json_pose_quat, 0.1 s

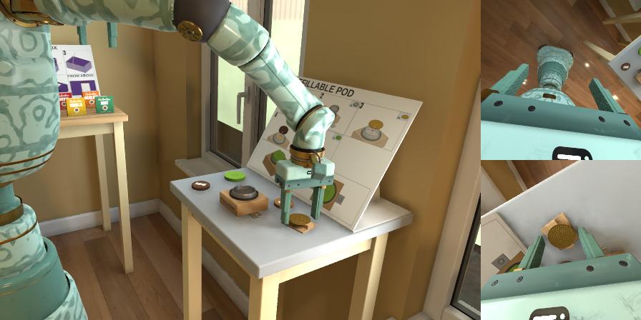R 278 -678 24, 0 0 -100, -77 64 0, 61. L 349 -6 339, 0 0 -100, 0 -100 0, 110. Base. Camera -412 -922 403, 82 47 -34, 51 -86 3
{"right": {"position": [0.278, -0.678, 0.024], "rotation": [0.001, 0.424, -0.906, -0.002], "gripper": 0.061}, "left": {"position": [0.349, -0.006, 0.339], "rotation": [0.000, -1.000, 0.000, 0.000], "gripper": 0.110}, "base": [0.000, 0.000, 0.000]}

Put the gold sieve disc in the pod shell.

{"right": {"gripper": 0.043}}
